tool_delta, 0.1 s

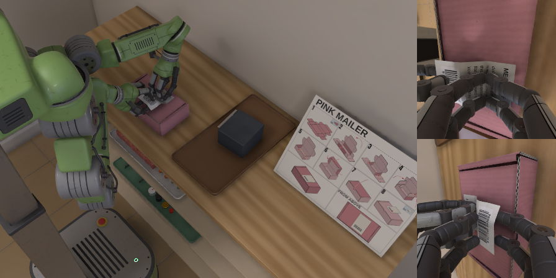R -221 1149 1038, 49 72 49, -51 70 -51, 22, tips 19 -18 147, 18 20 147, -18 18 147, -18 -18 147. L -174 1168 1084, -26 93 -26, 66 37 66, 0, tips 19 4 146, 18 -7 147, -18 -6 147, -18 5 147. Base. Camera 2110, 0 80 60, 100 0 0

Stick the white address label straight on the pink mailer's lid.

R500502499496500500498t500500500i500499499m500501500r500500499 L500500510501500500500t500498499i500506498m500507497r500494497 B500500500
